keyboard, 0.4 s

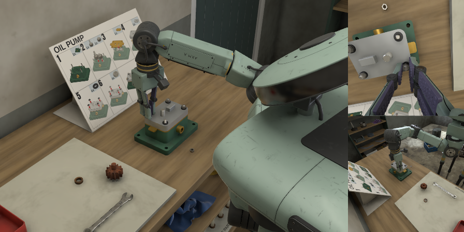R -71 740 1087, 0 100 0, -75 0 -66, 13. Base. Camera 848, 1 57 82, 100 -1 0

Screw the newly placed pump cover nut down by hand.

> x13
